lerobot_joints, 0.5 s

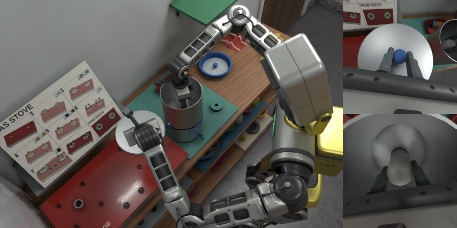R joints 113 32 -114 95 -71 78 28, 466 -137 227, 0 0 -100, 48 -88 0, 49. L joints 71 27 -37 92 -110 91 0, 557 93 358, 44 -51 -74, -76 -65 0, 29. Torso joints 460. Base. Camera 226 563 1276, 21 -50 -84, -96 -26 -9
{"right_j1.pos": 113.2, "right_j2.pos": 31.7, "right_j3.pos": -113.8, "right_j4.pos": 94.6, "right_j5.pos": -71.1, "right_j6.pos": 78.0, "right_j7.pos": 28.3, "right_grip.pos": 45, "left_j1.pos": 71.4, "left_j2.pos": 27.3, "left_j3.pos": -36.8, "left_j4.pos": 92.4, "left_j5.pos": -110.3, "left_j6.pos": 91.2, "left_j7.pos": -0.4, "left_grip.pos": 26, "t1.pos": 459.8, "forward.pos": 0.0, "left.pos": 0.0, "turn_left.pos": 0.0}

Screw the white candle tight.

{"right_j1.pos": 117.9, "right_j2.pos": 29.4, "right_j3.pos": -120.8, "right_j4.pos": 94.2, "right_j5.pos": -66.1, "right_j6.pos": 73.7, "right_j7.pos": 90.4, "right_grip.pos": 35, "left_j1.pos": 71.4, "left_j2.pos": 27.3, "left_j3.pos": -36.7, "left_j4.pos": 92.4, "left_j5.pos": -110.2, "left_j6.pos": 91.3, "left_j7.pos": -0.4, "left_grip.pos": 17, "t1.pos": 459.4, "forward.pos": 0.0, "left.pos": 0.0, "turn_left.pos": 0.0}
